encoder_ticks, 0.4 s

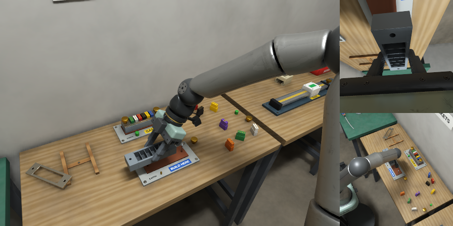R joints 44 34 54 114 11 41 -93, 497 114 104, 1 56 -83, -100 1 0, 47. Torso joints 495. Camera 83 303 632, 66 -40 -64, -49 -87 3
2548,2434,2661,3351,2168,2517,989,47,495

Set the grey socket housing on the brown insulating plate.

2594,2470,2637,3301,2137,2576,938,36,495
